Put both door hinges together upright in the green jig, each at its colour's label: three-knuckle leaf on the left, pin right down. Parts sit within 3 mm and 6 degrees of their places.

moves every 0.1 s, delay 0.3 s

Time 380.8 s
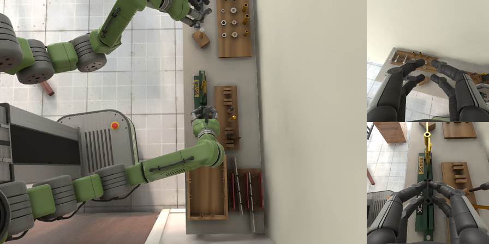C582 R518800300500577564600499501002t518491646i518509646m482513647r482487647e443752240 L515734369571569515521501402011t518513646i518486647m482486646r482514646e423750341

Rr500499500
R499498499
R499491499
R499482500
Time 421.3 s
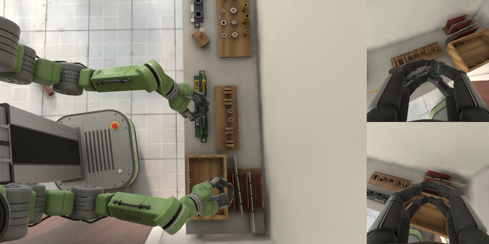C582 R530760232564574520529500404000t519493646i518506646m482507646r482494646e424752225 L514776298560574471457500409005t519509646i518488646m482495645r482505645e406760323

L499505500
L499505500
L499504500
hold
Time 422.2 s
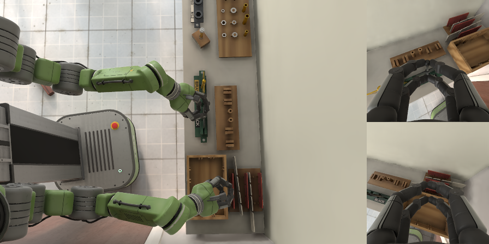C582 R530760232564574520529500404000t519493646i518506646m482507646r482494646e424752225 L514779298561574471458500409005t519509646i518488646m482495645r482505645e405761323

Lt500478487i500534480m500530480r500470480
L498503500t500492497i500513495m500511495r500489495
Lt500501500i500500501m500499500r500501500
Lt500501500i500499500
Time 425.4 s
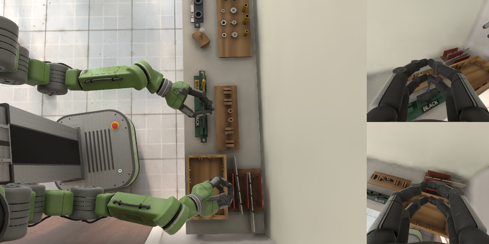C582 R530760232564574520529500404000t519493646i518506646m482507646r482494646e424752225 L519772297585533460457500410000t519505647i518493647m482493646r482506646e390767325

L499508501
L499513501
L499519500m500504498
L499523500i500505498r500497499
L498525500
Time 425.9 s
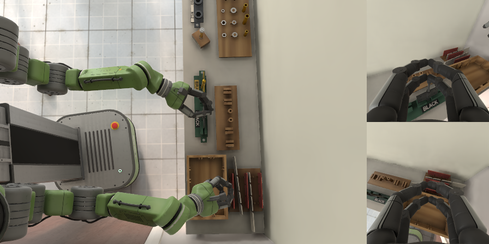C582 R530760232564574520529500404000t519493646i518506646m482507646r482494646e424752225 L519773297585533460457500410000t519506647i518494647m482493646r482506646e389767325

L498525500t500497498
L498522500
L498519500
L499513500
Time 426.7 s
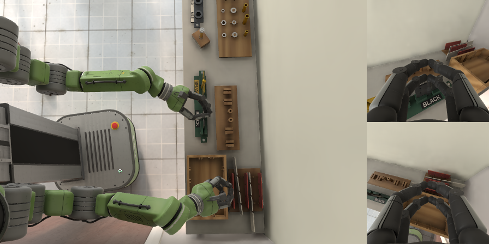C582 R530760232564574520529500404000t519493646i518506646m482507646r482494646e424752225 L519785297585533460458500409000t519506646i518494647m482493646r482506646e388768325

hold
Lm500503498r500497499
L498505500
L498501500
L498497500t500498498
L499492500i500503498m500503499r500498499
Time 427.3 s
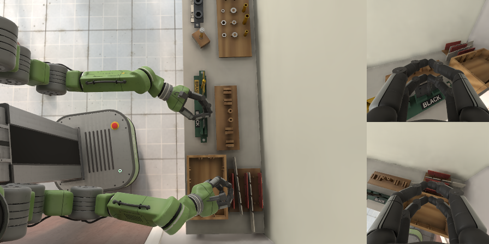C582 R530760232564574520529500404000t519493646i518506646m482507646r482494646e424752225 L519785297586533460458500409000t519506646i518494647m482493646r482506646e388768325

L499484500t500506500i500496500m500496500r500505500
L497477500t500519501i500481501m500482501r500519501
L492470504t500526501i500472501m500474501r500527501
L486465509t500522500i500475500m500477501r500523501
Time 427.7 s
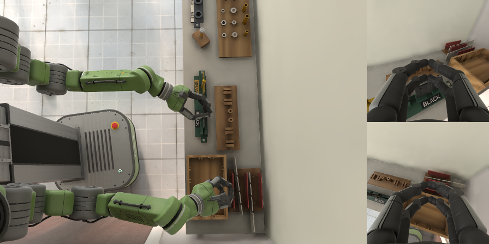C582 R530760232564574520529500404000t519493646i518506646m482507646r482494646e424752225 L519783297585534460457500410000t519507646i518494646m482493646r482506646e388767325

L479467515i500485500
L475473518t500504500i500495500
L479483515i500499500
L486492510t500499500
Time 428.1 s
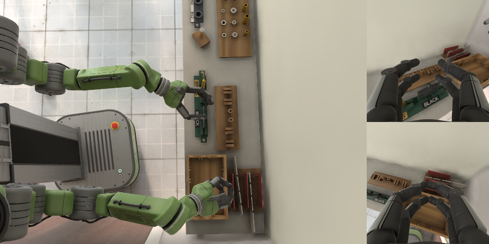C582 R530760232564574520529500404000t519493646i518506646m482507646r482494646e424752225 L515770300585534460457500410048t519533647i518469647m482469647r482531647e385766325

L493497505m500501500
hold
Lt500499500i500501500r500499500
hold
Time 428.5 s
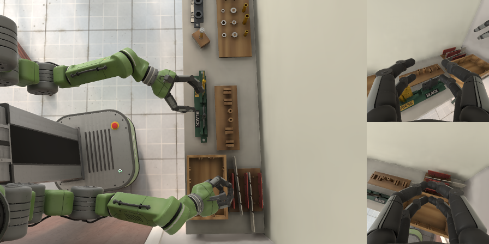C582 R530760232564574520529500404000t519493646i518506646m482507646r482494646e424752225 L507764306585534460457500410052t519534647i518466647m482466647r482534647e380765325

hold
Rt500498500i500501500m500501500r500499500
Rt500489501i500511501m500508501r500491501
Rt500485501i500516501m500513501r500486501
Rt500487500r500487500
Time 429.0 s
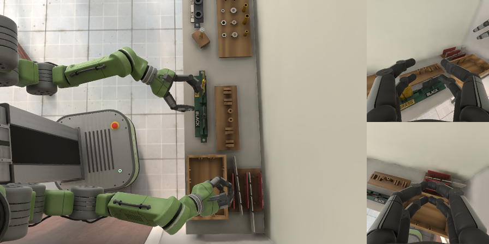C582 R530760232564574520529500404000t519493646i518506646m482507646r482494646e424752225 L507764306585534460457500410051t519533647i518467647m482467647r482533647e380765325

hold
Rt500498500i500503500
Rt500501500
hold
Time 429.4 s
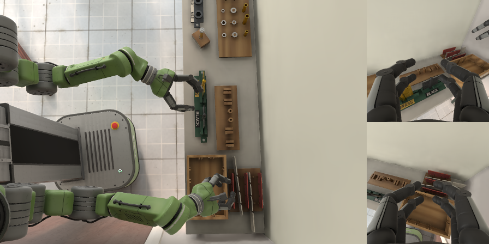C582 R530760232564574520529500404027t519478646i518521647m482519647r482481646e424752225 L507764306585534460457500410051t519533647i518467647m482467647r482533647e380765325

Rt500501500
Ri500499499
hold
Rt500501501i500499500
Rt500501500
hold
hold
R499499499
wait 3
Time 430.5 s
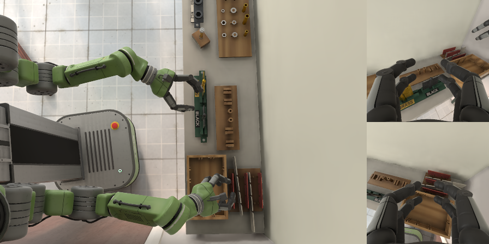C582 R530760232564574520529500404025t519480646i518521647m482520647r482479646e424752225 L507764306585534460457500410051t519533647i518467647m482467647r482533647e380765325

hold
hold
hold
hold
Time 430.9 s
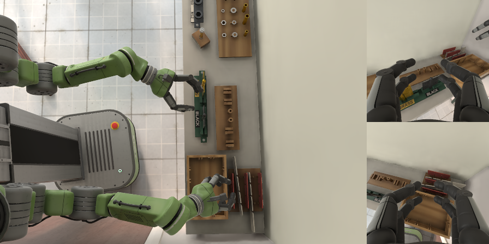C582 R530760232564574520529500404025t519480646i518521647m482520647r482479646e424752225 L507764306585534460457500410051t519533647i518467647m482467647r482533647e380765325

hold
hold
hold
hold
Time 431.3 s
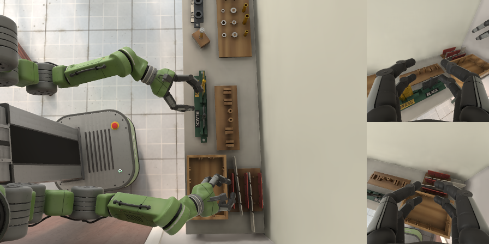C582 R530760232564574520529500404025t519480646i518521647m482520647r482479646e424752225 L507764306585534460457500410051t519533647i518467647m482467647r482533647e380765325

done
